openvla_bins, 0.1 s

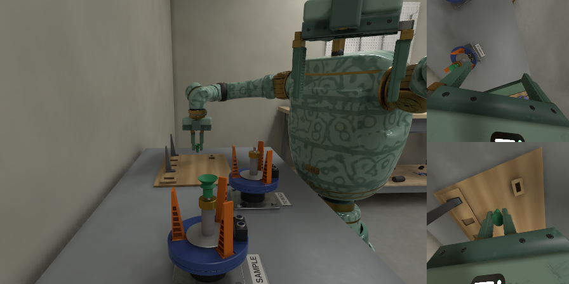R -64 21 1028, 0 97 24, 100 1 -4, 20. L 181 -72 362, 0 97 24, 83 13 -55, 110. Base. Camera 330, 0 -97 -24

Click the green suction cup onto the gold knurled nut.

136 124 111 128 126 128 0 128 128 128 128 128 128 255 128 128 128
